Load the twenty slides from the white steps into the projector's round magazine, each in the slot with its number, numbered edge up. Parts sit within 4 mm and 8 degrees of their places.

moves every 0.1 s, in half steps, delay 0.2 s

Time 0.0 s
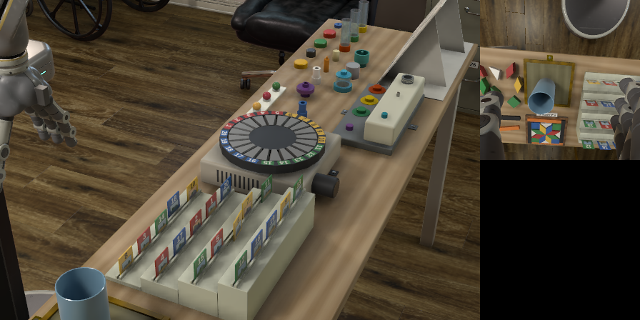C533 R401686539500600500541500591152t500408676i530590678m500590678r470590678e362572618

hold
B502500505
B508500518
R503500500 B516500535
B522501549
R507502502 B526501560
R502500503 B528502564
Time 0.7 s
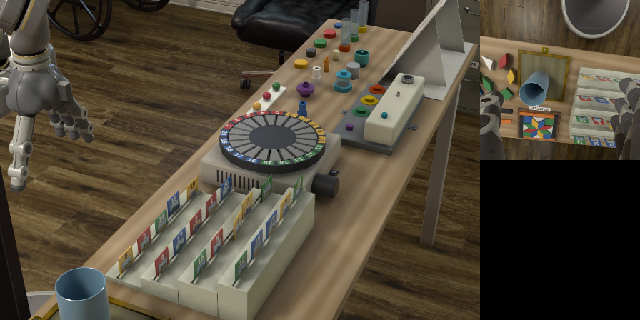C533 R413686543500600500534500594152t500408676i530590678m500590678r470590678e367572618

B529502563
B526501556
B521501546
B515501534
B507500516
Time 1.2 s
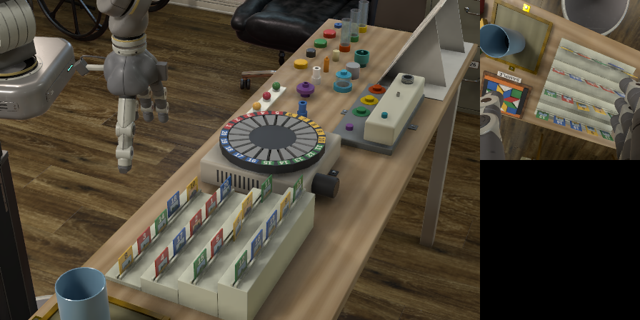C533 R451686560500600500511500599152t500408676i530590678m500590678r470590678e388572623

R497500497
hold
hold
hold
hold
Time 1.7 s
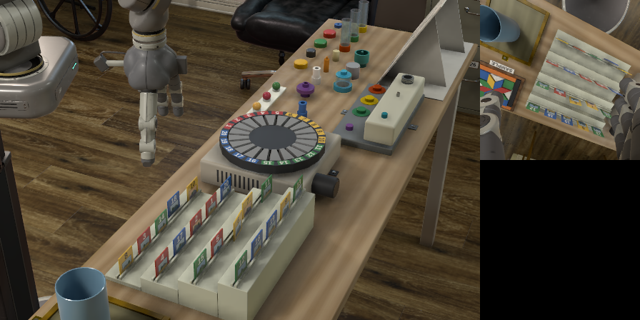C533 R457686564500600500507500600152t500408676i530590678m500590678r470590678e393572625

Ri500504499r500504499
Ri500514494r500514494
Ri500522488r500522488
R500500500i500520488r500520488
Ri500516489r500516489
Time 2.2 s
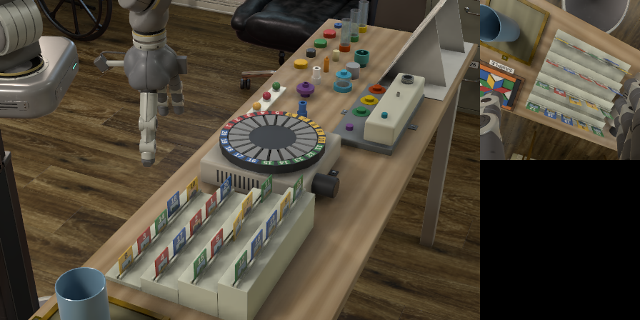C533 R457686564500600500507500600152t500408676i530599675m500590678r470599675e393572625

Ri500514489r500514489
Ri500511491r500511491
Ri500507494r500507494
hold
R497504508500502500500
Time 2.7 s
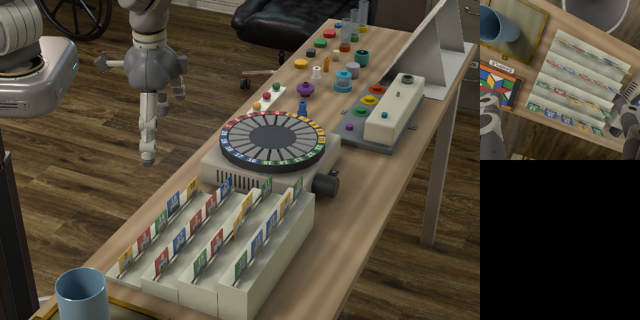C533 R457686564500600500507500600152t500407676i530623658m500590678r470623658e393572625

R491510519500504500500
R480518539500510500500
R468528562500514500500
R460532574500516500500
R458536579500518500500
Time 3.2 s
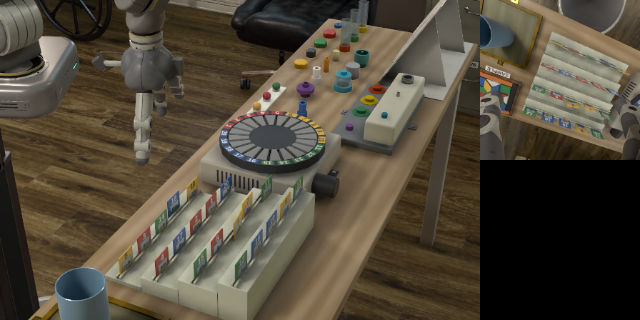C533 R455688568500600500511500599152t500407676i530625657m500590678r470625657e391571627

R457538580500520500500
R457538580502520499500
R458536579503518501500
R461536576501518502500
R467530565501516502500
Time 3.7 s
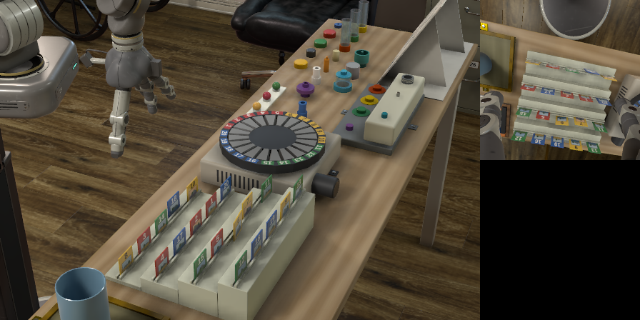C533 R442700592501600500531500595152t500407676i530625657m500590678r470625657e380568636

R473524553502512499500
R481516537502508499500
R488510523
R496506511500502500500
hold
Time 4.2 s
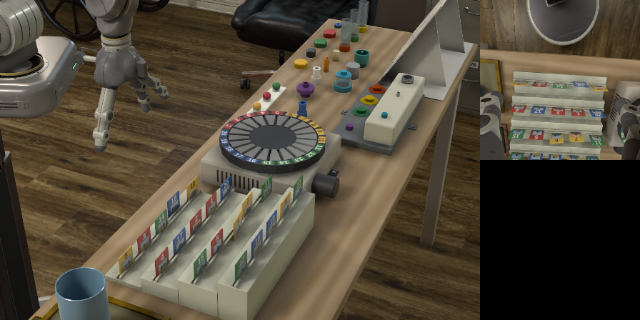C533 R434706607500600500542500591152t500407676i530625657m500590678r470625657e373567641

hold
R507498486497498499500t500502500m500499500
R516496471492496497500t500510500m500490500
R523494457487494495500t500512500m500488500
R525494452482494495500t500511499m500489499
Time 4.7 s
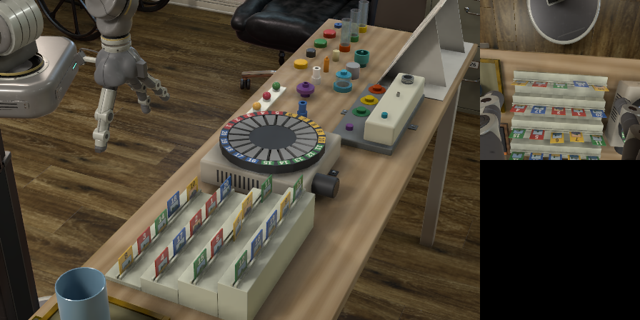C533 R435707606501600498541502591152t500409676i530625657m500589678r470625657e373567641

R521496463485496496500t500509499m500490499
R512498477492496497500t500507500m500489500
R504498489t500506500m500488500
R501498497497500499500t500506500m500488500
Rt500507500m500488500
